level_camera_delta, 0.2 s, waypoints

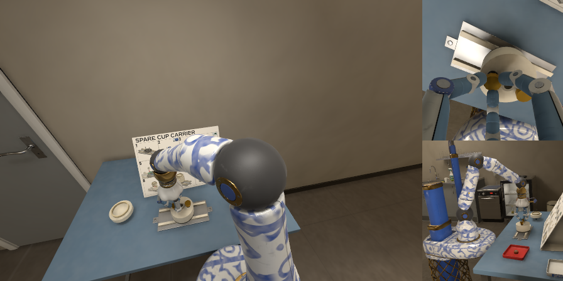R -151 581 331, 0 100 0, 99 0 11, 20, tips 0 -18 145, 15 9 145, -15 9 145. Base. Camera 677, 0 60 80, 100 0 0

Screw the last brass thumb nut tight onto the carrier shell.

R500500500500571500503t500499500i502501500m499501500 B500500500
